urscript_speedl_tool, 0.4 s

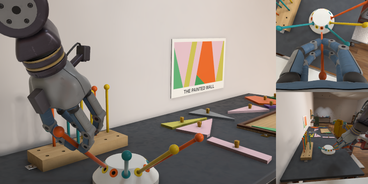R -98 174 515, 22 87 45, 89 1 -46, 0, tips 18 -7 146, 18 6 146, -18 10 147, -18 -10 147. Base. Camera 326, 0 18 98, 100 0 0

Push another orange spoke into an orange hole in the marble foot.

speedl(in_tool([0.003, 0.001, 0.010, 0.01, 0.00, -0.01]), a=5)
rq_move(255)
set_thumb([0.000, 0.000, 0.000])
set_index([0.000, 0.000, 0.000])
set_middle([0.000, 0.000, 0.000])
set_ring([0.000, 0.000, 0.000])
set_base([0.000, 0.000, 0.000])
